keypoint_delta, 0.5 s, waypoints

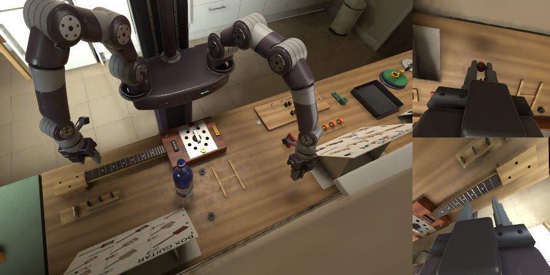R -392 753 331, 0 100 0, -100 0 -7, 48. L 413 828 311, 12 94 -31, -93 0 -37, 21. Base. Camera 948, 4 86 50, 100 -5 0

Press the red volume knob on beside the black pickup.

R503499500498501500498500500 L502501500520501507481501492 B474481500
